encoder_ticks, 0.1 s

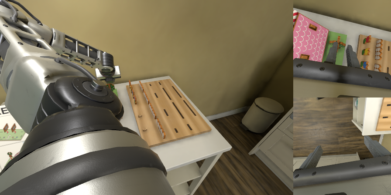R joints 115 5 -89 81 114 -97 77, 401 45 348, 0 0 -100, 0 100 0, 110. L joints 54 122 -92 106 48 -44 -83, 167 719 145, 11 64 -76, 99 -16 0, 24. Torso joints 405. Base. Head 64 39. Camera 77 77 520, 34 70 -63, 90 -44 0
3355,2105,1032,2966,3347,949,2927,110,2660,3440,997,3249,2595,1547,1099,24,405,0,0,2048,2777,2491

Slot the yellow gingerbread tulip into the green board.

3355,2105,1032,2966,3346,949,2927,110,2626,3389,1094,3170,2789,1508,941,24,406,0,0,2048,2777,2491
